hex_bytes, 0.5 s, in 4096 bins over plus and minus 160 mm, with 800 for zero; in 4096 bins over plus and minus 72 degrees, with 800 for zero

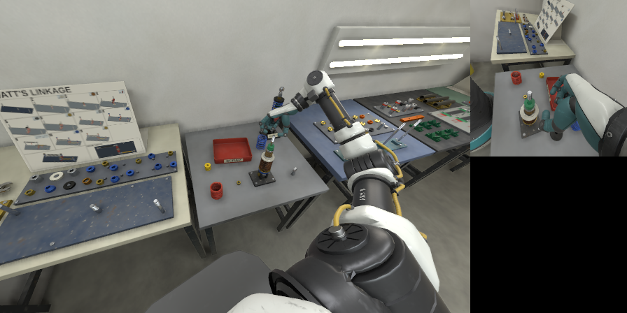R 166 402 488, -14 91 -39, -94 0 33, 23, tips 16 20 107, 17 74 108, 6 43 74, -10 40 66, -21 39 59. Base. Head -32 43. Camera 636, 3 74 68, 100 -4 0

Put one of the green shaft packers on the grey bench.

90A7C19F1834806786C25800800800800800800800800800800800800800800800800800800800800
